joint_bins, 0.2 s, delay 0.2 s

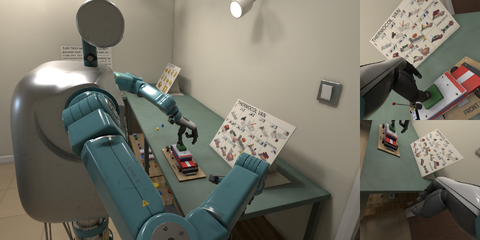R joints 33 63 -35 113 74 -60 -12, 447 -273 113, 0 0 -100, 69 72 0, 8, tips 16 30 124, 15 63 125, 7 44 75. L joints 71 58 -88 127 32 -73 79, 445 216 101, 0 0 -100, -100 -2 0, 27, tips 15 -17 124, 15 -76 125, 6 -43 74. Torso joints 363. Base. Camera 76 -756 600, 30 89 -35, 95 -30 4

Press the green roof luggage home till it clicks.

128 128 128 128 128 128 128 21 128 128 128 128 128 128 128 128 128 127 128 128 127 127 129 128 73 128 128 128 128 128 128 128 128 128 128 128 128 128
